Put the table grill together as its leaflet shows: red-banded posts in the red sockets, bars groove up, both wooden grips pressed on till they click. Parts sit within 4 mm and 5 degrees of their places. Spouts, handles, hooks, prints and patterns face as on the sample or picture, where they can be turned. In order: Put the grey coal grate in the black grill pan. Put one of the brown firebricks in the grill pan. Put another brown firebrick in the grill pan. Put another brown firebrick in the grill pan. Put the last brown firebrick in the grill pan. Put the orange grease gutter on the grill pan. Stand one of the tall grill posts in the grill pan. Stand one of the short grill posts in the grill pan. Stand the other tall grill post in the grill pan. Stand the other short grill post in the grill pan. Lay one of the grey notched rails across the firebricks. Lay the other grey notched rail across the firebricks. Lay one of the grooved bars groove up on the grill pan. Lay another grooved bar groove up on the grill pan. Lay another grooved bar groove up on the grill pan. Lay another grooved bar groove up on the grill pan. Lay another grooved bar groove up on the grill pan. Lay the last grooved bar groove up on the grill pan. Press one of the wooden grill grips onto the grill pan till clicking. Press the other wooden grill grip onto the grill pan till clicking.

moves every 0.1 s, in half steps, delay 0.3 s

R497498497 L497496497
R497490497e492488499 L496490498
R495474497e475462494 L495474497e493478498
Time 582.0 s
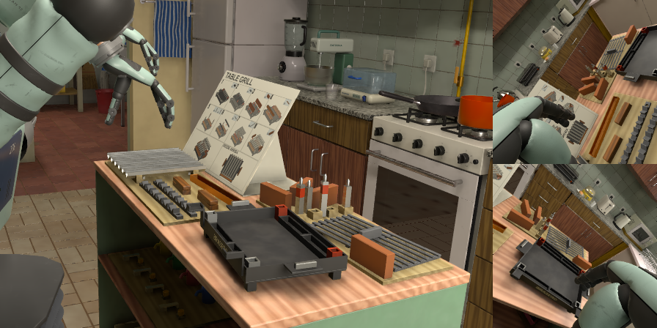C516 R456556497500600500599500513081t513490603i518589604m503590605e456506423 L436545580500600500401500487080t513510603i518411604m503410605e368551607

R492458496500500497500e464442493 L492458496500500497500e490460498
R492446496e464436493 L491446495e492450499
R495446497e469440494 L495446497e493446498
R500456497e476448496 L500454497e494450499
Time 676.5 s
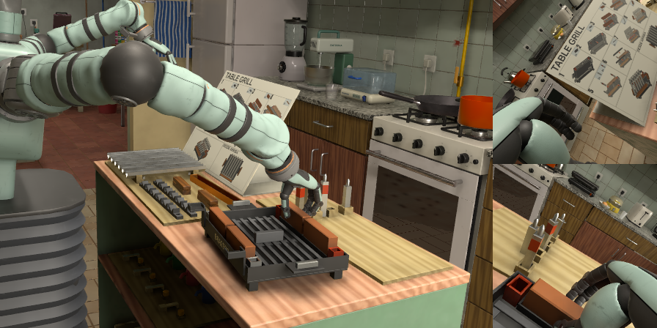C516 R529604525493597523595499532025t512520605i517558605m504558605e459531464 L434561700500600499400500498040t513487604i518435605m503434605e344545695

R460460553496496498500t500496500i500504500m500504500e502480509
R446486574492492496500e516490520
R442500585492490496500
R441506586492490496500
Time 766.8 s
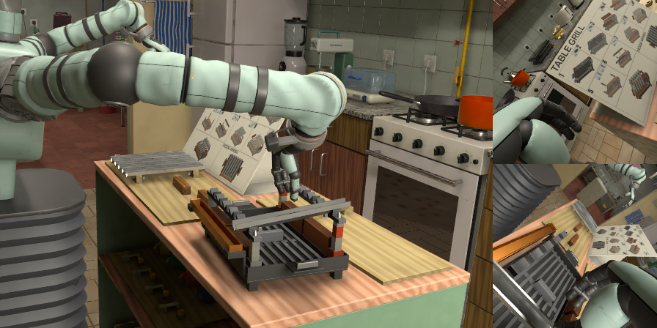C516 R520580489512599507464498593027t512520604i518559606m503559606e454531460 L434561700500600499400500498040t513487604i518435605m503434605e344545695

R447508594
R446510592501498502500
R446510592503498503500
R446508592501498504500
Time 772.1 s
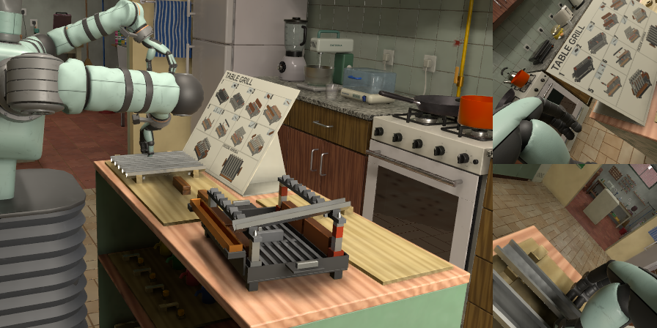C516 R434611648499600501454499589022t512522604i518556605m503557605e467553559 L434561701500600499400500498040t513487604i518435605m503434605e344545695

Rt501510497
Rt501511497i499492498m500497500
R500496497
hold
R497494497
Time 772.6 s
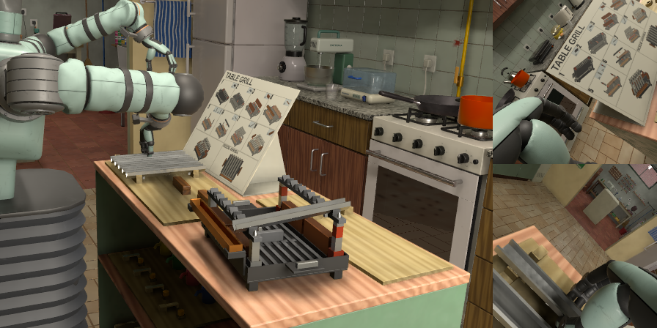C516 R434611648499600501454499589017t513525604i517554605m503555604e467553559 L434561701500600499400500498040t513487604i518435605m503434605e344545695

R497480497
R501462494
R506448488
R511442476
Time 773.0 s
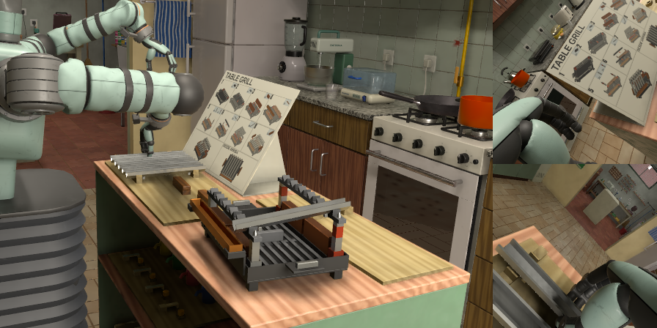C516 R434610648499600501454499589017t513525604i517554605m503555605e467553559 L434561701500600499400500498040t513487604i518435605m503434605e344545695

R524450450500502500500
R538462426
R547474411500502497500
R550482403
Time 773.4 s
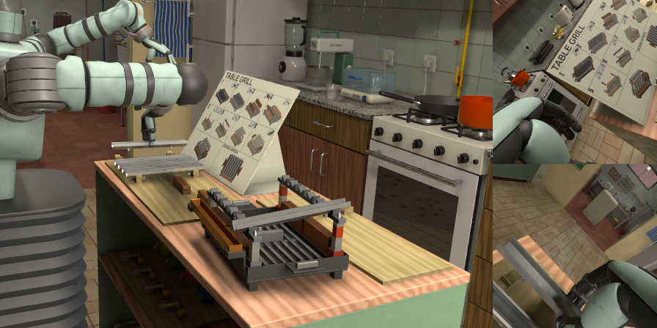C516 R436600644500600501454499589017t513525604i517554605m503555605e469547556 L434561701500600499400500498040t513487604i518435605m503434605e344545695

R552486402
R552486402499502498500
R552484402
R552486402499502498500
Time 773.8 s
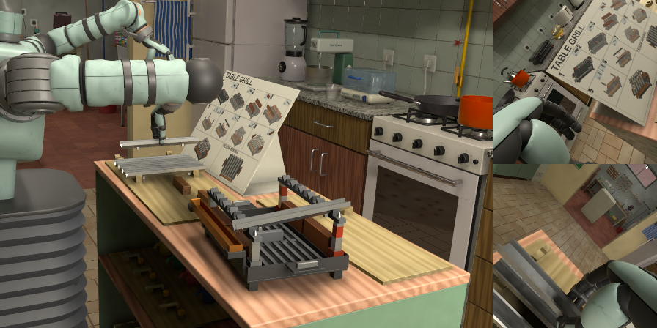C516 R446595625501600502456499590017t513525604i517554605m503555605e478543537 L434561701500600499400500498040t513487604i518435605m503434605e344545695

R552486402
R551484400500500500500e489484396
R551484400500502497500
R552486402
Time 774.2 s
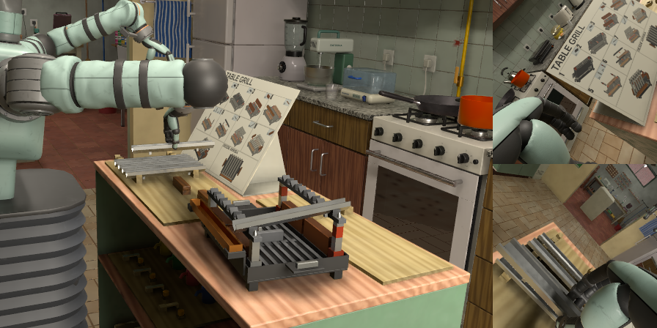C516 R458592604502600502457499590017t513525604i517554605m503555605e481541515 L434561701500600499400500498040t513487604i518435605m503434605e343545695

R552486402
R555486402499502498500
R555486402
R552486402499502498500
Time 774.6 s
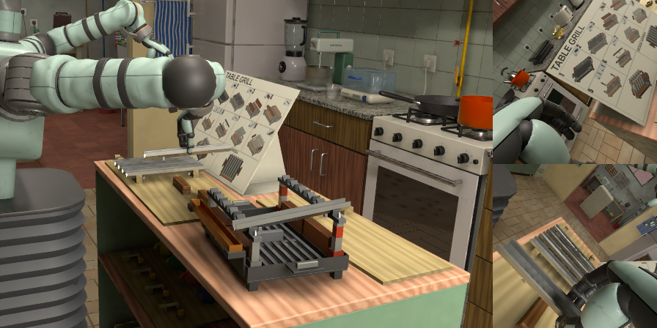C516 R469589583504600503458499591017t513525604i517554605m503555605e477537492 L434561701500600499400500498040t513487604i518435605m503434605e343545695

R552484402500502497500
R552484402
R552484402499502498500t500510497m500497498
R553486403499502498500
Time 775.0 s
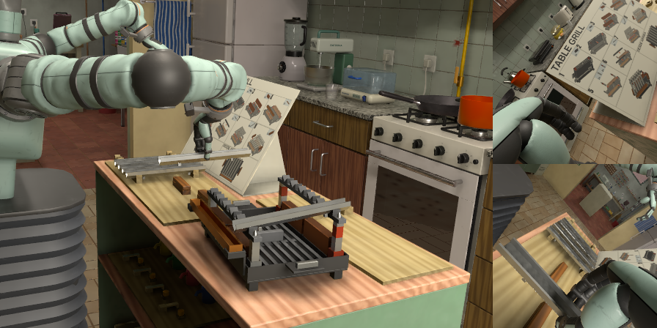C516 R481587562505600503460499591017t513525604i517554605m503555605e468534474 L434561700500600499400500498040t513487604i518435605m503434605e343545695

R555486402500502497500
R554486401
R552484402499502498500
R552484402499502498500
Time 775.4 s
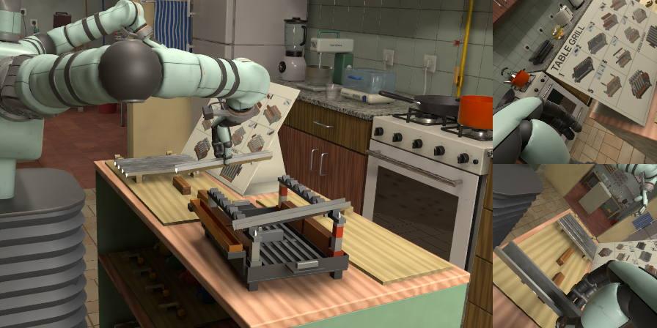C516 R493584542507600504461499592016t512525604i517554605m503555604e458531463 L434561700500600499400500498040t513487604i518435605m503434605e344545695

R553484403500502497500
R553486403
R552486402499502498500
R549488404499502498500
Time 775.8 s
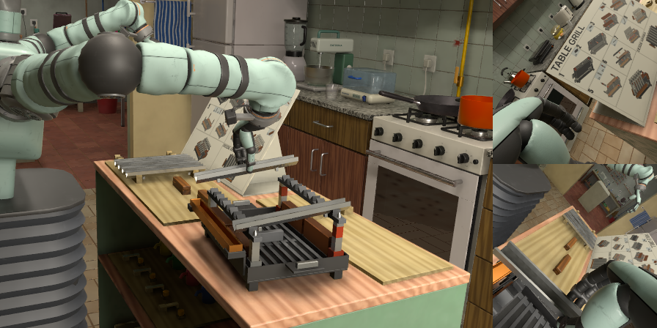C516 R504581520508600504462499592016t512525604i517554605m503555604e452528459 L434561700500600499400500498040t513487604i518435605m503434605e344545695

R543504417497502497500
R536520433497502497500
R520528461
R506528485
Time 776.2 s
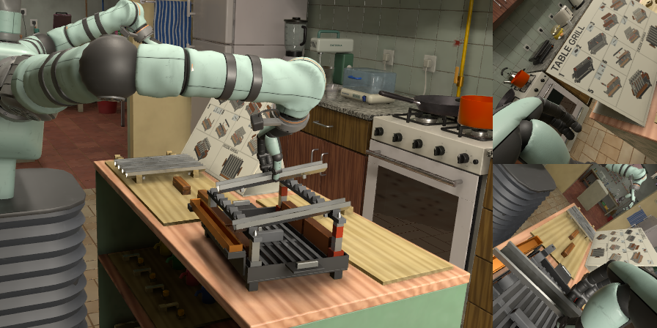C516 R515578500509599505463499593016t512525604i517554605m503555604e453529459 L434561700500600499400500498040t513487604i518435605m503434605e344545695

R499518496
hold
hold
hold
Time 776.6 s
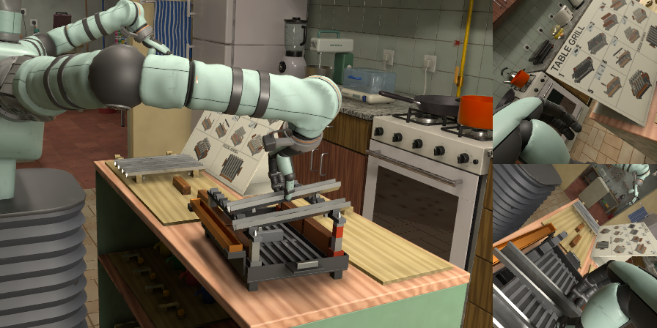C516 R519585493510599504464500593016t512525604i517554605m503555604e455532460 L435561700500600499400500498040t513487604i518435605m503434605e344545695

hold
hold
R497496503
Rt502510497i500493498
R496496501
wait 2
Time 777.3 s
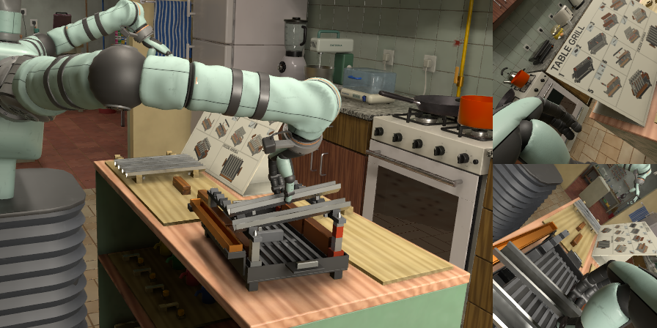C516 R519585493510599504464500593016t512525604i517554605m503555604e455533460 L434561700500600499400500498040t513487604i518435605m503434605e344545695

R499498498505502503500t501509498i500494498
R500502497507502505500t501507499i500495499m500498500
R499508498504502505500t501505499i500496499m500499500e509504508
R497512500t501504499i500497499e508502507
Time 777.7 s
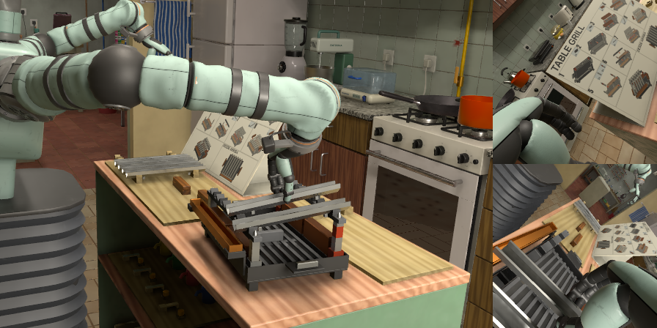C516 R519585493510599504464500593016t512525604i517554605m503555604e455533460 L434561700500600499400500498040t513487604i518435605m503434605e344545695

R497512500
R497510500t501503499i500498499
Rt500501500i500499500m500499500
R497498500t499500500i500501500m500501500
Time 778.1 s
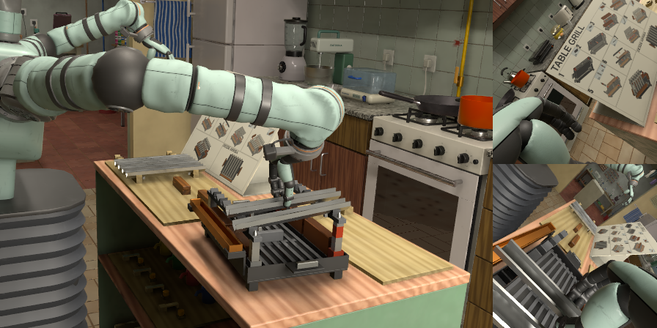C516 R519587493507600507465496594017t512524604i518554605m503555605e456533461 L434561700500600499400500498040t513487604i518435605m503434605e344545695

Rt500499500i500501500m500502500
Rt500498500i500502500m500503500
Ri500502500
R497494500m500501500
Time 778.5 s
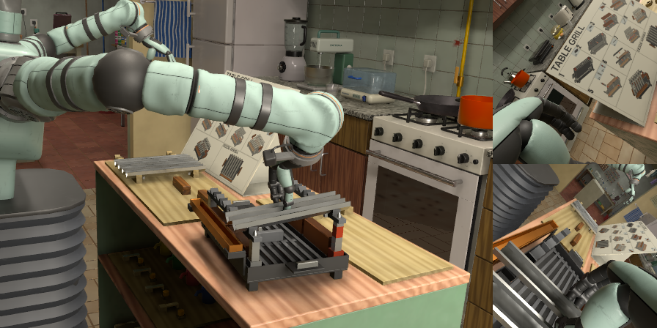C516 R519589493507600507465496594019t512523604i518555605m503555605e457534461 L434561700500600499400500498040t513487604i518435605m503434605e344545695

R497480500
R495464504
R485452523t500499500
R472450545500498500500i500501500
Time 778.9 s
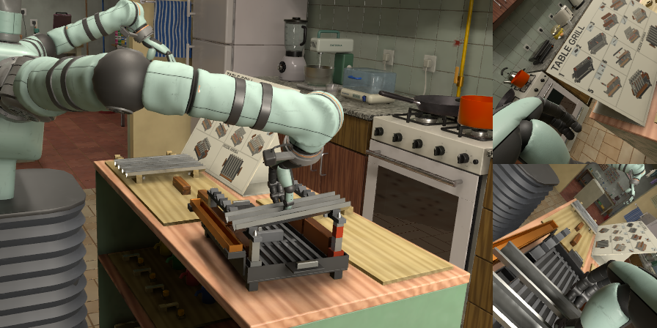C516 R519589493507600507465496594023t512522604i518557605m503558605e457534461 L434561700500600499400500498040t513487604i518435605m503434605e344545695

R458470569498498501500
R449494587
R446506592500498503500
R445508595
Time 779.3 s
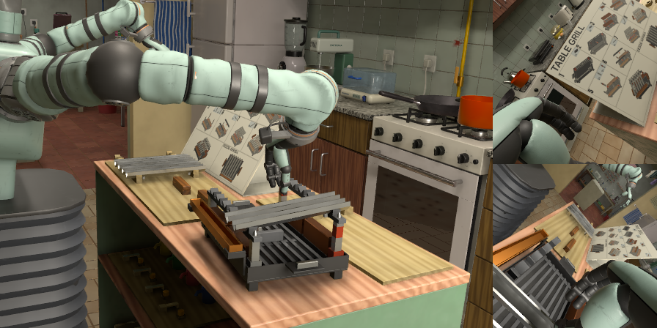C516 R517580498507600506465496593024t512521604i518557605m503558605e454530460 L434561700500600499400500498040t513487604i518435605m503434605e344545695

R445510595501498502500
R444510593500496500500
R444510593
R445510595500498503500e530510525
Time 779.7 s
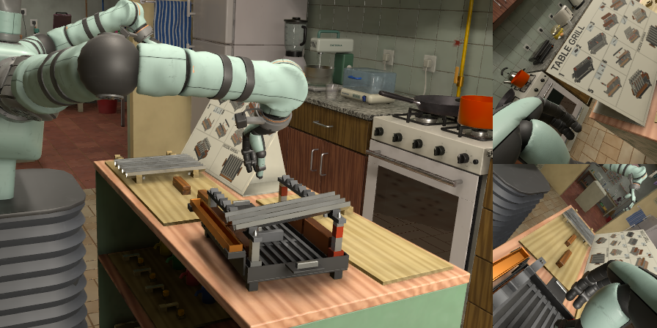C516 R506581518506600505464497593024t512521604i518558605m503558605e452529459 L434561700500600499400500498040t513487604i518435605m503434605e344545695

R445510595e535512531
R445510595501498502500e538512538
R447512594501498502500
R447510594501498502500
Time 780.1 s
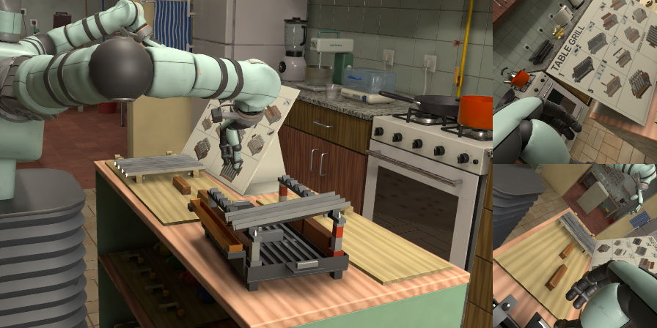C516 R494584538505600504462498592024t512521604i518558605m503558605e456530462 L434561700500600499400500498040t513487604i518435605m503434605e344545695

R444508593498496501500
R444510593
R444510593501498502500
R444510593501498502500
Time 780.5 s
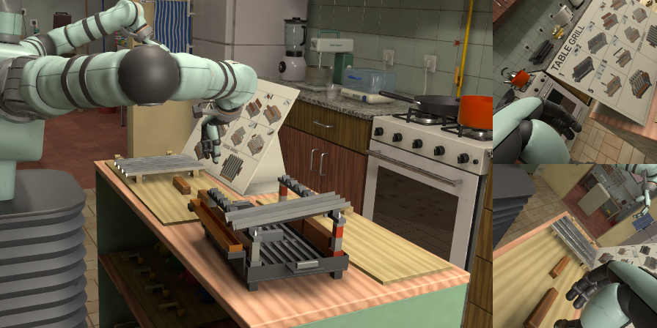C516 R483586559504600504461498592024t512521604i518558605m503558605e465533471 L434561701500600499400500498040t513487604i518435605m503434605e344545695

R447510594
R447510594500498500500
R447510594500498500500
R446510592500498503500
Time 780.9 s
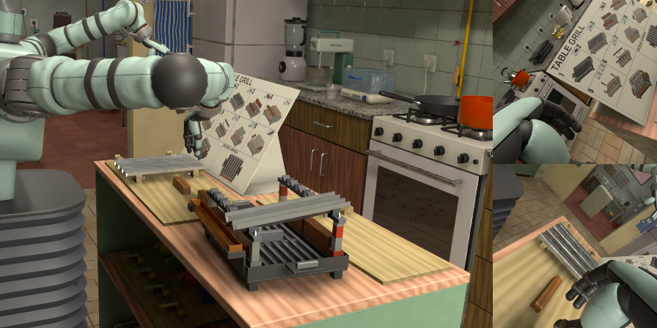C516 R471589580503600502459499591024t512521604i518558605m503558605e475537487 L434561701500600499400500498040t513487604i518435605m503434605e344545695

R446510592
R447510594500498500500e500506608
R447510594500498500500
R446510592500498500500
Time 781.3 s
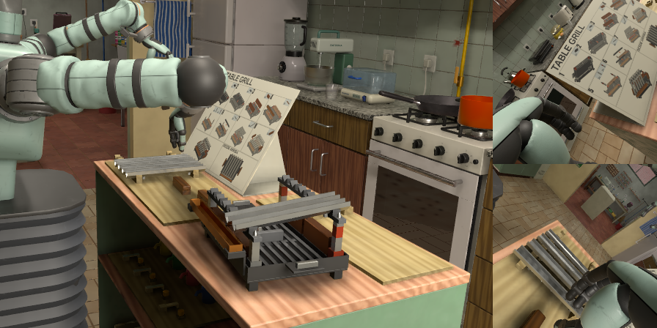C516 R460592601502600501457500590024t512521604i518558605m503558605e480539509 L434561701500600499400500498040t513487604i518435605m503434605e344545695

R447512591501498502500
R450514588501498502500
R458526575
R468536556
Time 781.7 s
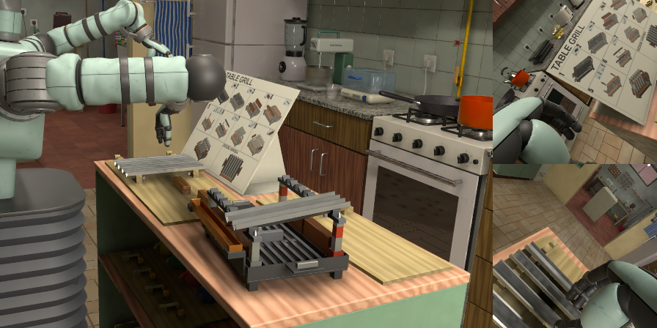C516 R448594622501600500456501590024t512521604i518558605m503558605e479541532 L434561701500600499400500498040t513487604i518435605m503434605e343545695

R481538531502500499500
R493532511
R499518498
hold
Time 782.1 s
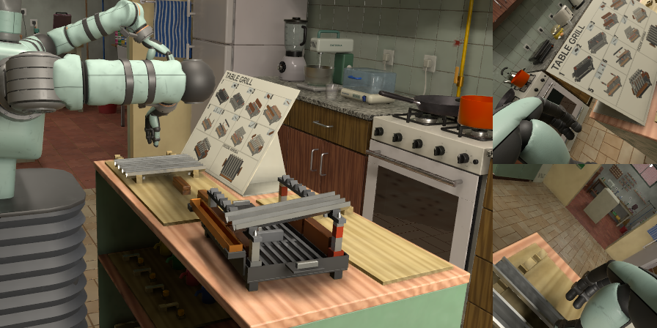C516 R439600639500600499455501589024t512521604i518558605m503558605e473545550 L434561701500600499400500498040t513487604i518435605m503434605e344545695

hold
hold
hold
hold
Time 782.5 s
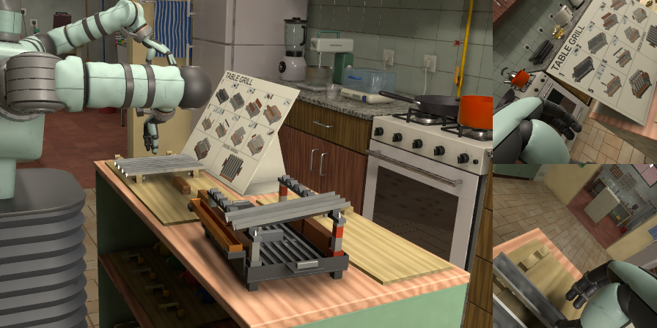C516 R438605640500600500455500589024t512521604i518558605m503558605e472548552 L434561701500600499400500498040t513487604i518435605m503434605e344545695

R502496496
hold
R499498496
R499498496
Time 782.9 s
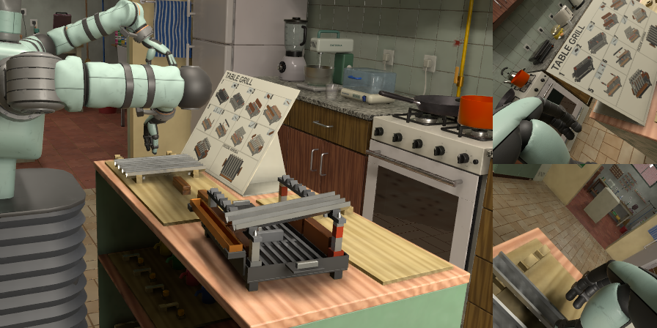C516 R438605640500600500455500589024t512521604i518558605m503558605e472548552 L434561701500600499400500498040t513487604i518435605m503434605e343545695

hold
hold
R499508496
R498520494498500501500
R496524495
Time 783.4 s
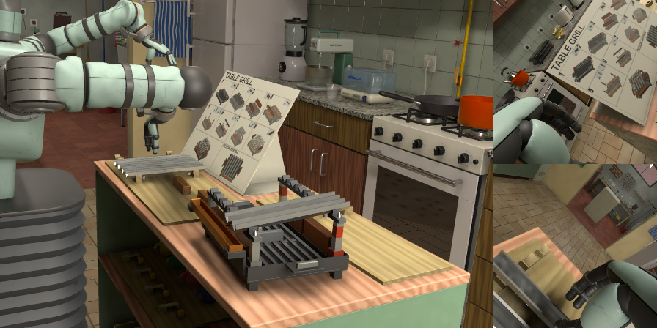C516 R438605640500600500455500589024t512521604i518558605m503558605e472548551 L434561701500600499400500498040t513487604i518435605m503434605e344545695

R497522497
R497512497
hold
R499498496
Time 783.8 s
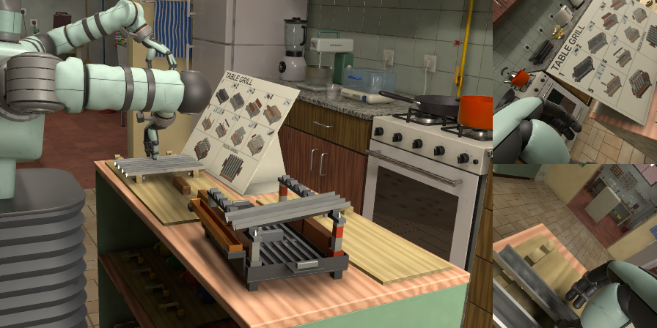C516 R438609640500600499455501589024t512521604i518558605m503558605e471551551 L434561701500600499400500498040t513487604i518435605m503434605e344545695

Rt501502500i500498500m500498500
Rt501504500m500499500
Rt501508498i500496499m500498499
Rt500501500i500501500m500501500
Rt500504499i500498500m500499500
